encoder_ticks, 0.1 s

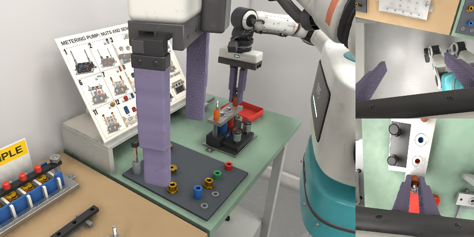R joints 108 80 -92 124 -79 100 -26, 341 -346 125, 0 0 -100, 95 -32 0, 15. L joints 162 54 -121 97 -47 115 -139, 329 320 366, 0 0 -100, 0 -100 0, 128. Torso joints 329. Base. Camera 240 609 549, 27 -84 -47, -95 -31 0
3272,2958,997,3464,1151,3191,1757,15,3891,2668,666,3154,1509,3358,467,128,329,0,0,2048

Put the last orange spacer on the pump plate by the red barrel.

3270,2958,995,3464,1149,3188,1756,28,3891,2666,666,3153,1509,3358,467,128,328,0,0,2048
